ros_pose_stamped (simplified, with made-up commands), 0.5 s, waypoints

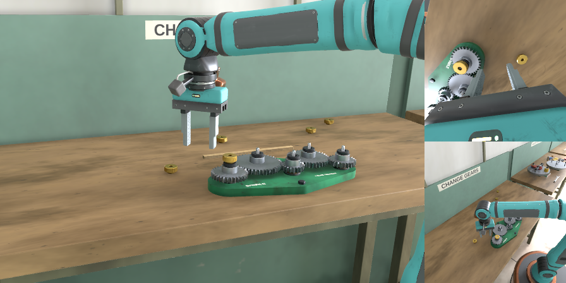R 525 175 93, 0 0 -100, 76 65 0, 50. Base. Camera -344 660 408, 82 -49 -30, -51 -86 2
pose: {position: {x: 0.5246, y: 0.1753, z: 0.0926}, orientation: {x: -0.417, y: -0.909, z: 0.002, w: 0.001}}
gripper: {position: 0.0496}
base: {forward: 0.0000, left: 0.0000, turn_left: 0.000}

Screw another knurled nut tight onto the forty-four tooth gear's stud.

pose: {position: {x: 0.5730, y: 0.1994, z: 0.0657}, orientation: {x: -0.064, y: -0.998, z: 0.000, w: 0.001}}
base: {forward: 0.0001, left: 0.0001, turn_left: 0.000}
